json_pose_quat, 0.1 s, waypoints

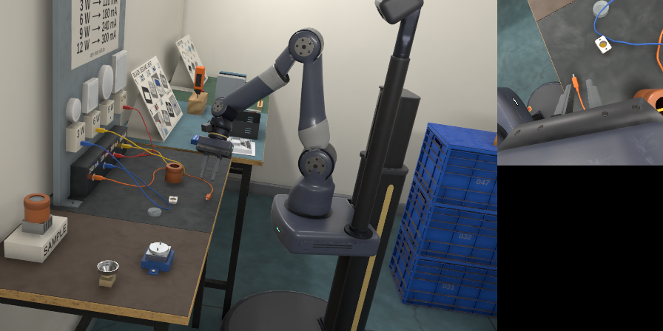R 405 -24 69, 20 48 -86, 93 -36 1, 26. Base. Camera 595 1465 704, -19 -91 -36, -98 16 13
{"arm": {"position": [0.405, -0.024, 0.069], "rotation": [0.145, -0.795, -0.545, -0.225], "gripper": 0.026}, "base": [0.000, 0.000, 0.000]}

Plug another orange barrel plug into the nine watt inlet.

{"arm": {"position": [0.397, -0.019, 0.038], "rotation": [0.150, -0.783, -0.562, -0.221]}, "base": [0.000, -0.001, 0.001]}
